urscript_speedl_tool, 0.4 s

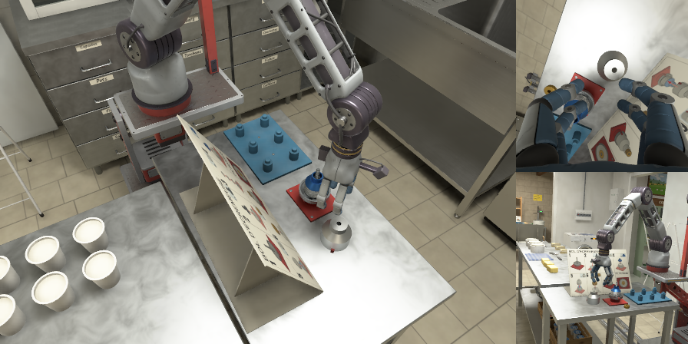R 175 669 517, 2 100 -2, -47 -1 -88, 50, tips 19 -33 146, 18 33 146, -18 32 146, -18 -32 147. Base. Camera 1657, 0 75 66, 100 1 0

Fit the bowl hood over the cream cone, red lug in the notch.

speedl(in_tool([0.030, 0.029, 0.023, 0.00, -0.03, 1.55]), a=5)
rq_move(156)
set_thumb([0.000, 0.000, 0.000])
set_index([0.000, 0.000, 0.000])
set_middle([0.000, 0.000, 0.000])
set_ring([0.000, 0.000, 0.000])
set_base([0.000, 0.000, 0.000])
